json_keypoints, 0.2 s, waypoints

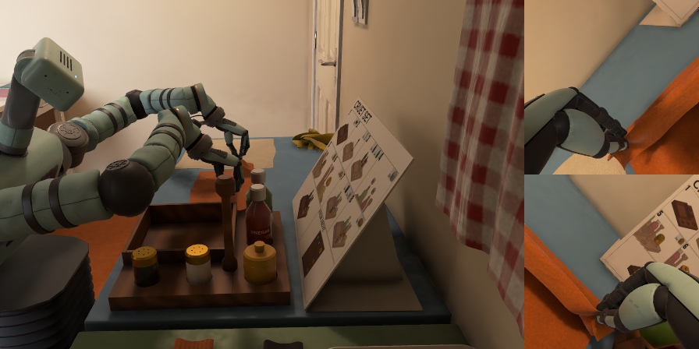R 619 66 57, 11 0 -99, 99 0 11, 0, tips 12 33 105, 18 42 105, 4 41 105. L 628 309 57, 11 0 -99, -99 0 -11, 0, tips 13 -32 105, 18 -41 105, 4 -40 105. Base. Camera 693 -913 482, 0 93 -37, 100 -1 -2
{"right": {"points": [605.6, 66.1, 176.2, 609.1, 65.9, 55.9, 629.0, 65.9, 58.1], "thumb": [12.0, 33.1, 104.9], "index": [17.8, 41.8, 105.4], "middle": [4.4, 41.5, 105.3]}, "left": {"points": [615.3, 308.5, 176.4, 618.0, 308.6, 56.1, 637.9, 308.5, 58.2], "thumb": [12.6, -31.8, 105.3], "index": [18.1, -41.1, 105.1], "middle": [3.9, -40.3, 105.0]}, "base": [0.0, 0.0, 0.000]}

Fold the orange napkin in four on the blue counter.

{"right": {"points": [566.7, 66.4, 165.9, 564.5, 66.2, 45.4, 585.1, 66.2, 46.8], "thumb": [15.4, 55.7, 95.2], "index": [16.1, 27.4, 98.5], "middle": [4.1, 35.3, 101.8]}, "left": {"points": [575.8, 308.5, 165.4, 573.9, 308.6, 45.0, 593.8, 308.5, 46.4], "thumb": [15.5, -56.6, 94.6], "index": [15.6, -25.2, 97.1], "middle": [4.2, -33.4, 101.2]}, "base": [-0.2, 0.0, 0.000]}
